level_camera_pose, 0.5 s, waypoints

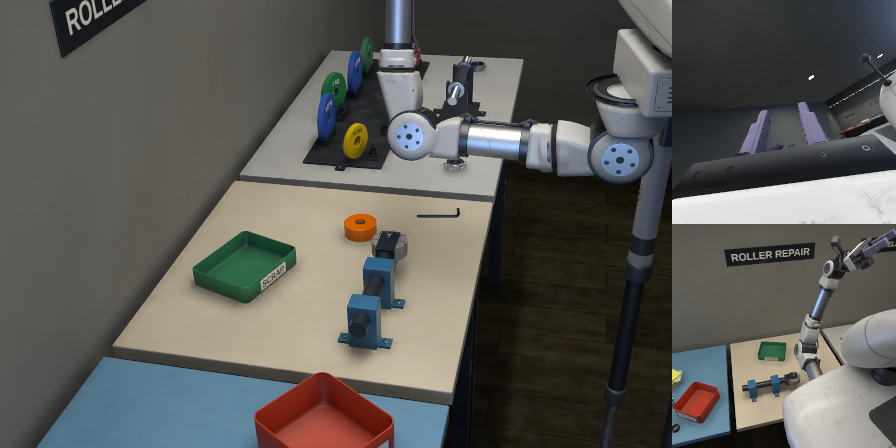R 268 209 1596, 77 -63 10, 33 27 -91, 40. Base. Camera 984, -2 52 86, 100 5 0
R567552649577437510533527409040 B500500500

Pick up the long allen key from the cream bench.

R553548616542422452476541412040
